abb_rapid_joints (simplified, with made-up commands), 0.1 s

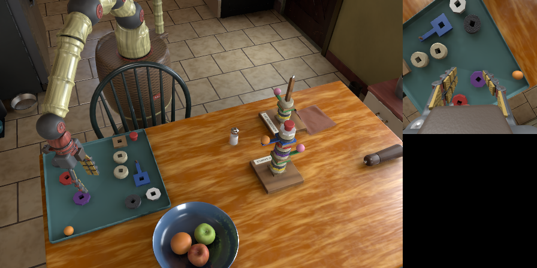R joints 49 43 24 56 12 59 -97, 557 -528 93, 12 13 -98, 67 -75 -2, 69. Torso joints 162. Base. Camera 1381 -679 1130, -53 43 -73, 63 78 1
MoveAbsJ [49.0,42.6,24.4,55.5,12.3,58.9,-97.2], v10, fine, tool0;
g_MoveTo 69.5;
Set_torso [162.0];
Set_base [0.0,0.0,0.0];

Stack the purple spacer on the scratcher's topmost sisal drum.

MoveAbsJ [50.8,47.6,22.4,50.9,11.7,60.4,-98.9], v300, fine, tool0;
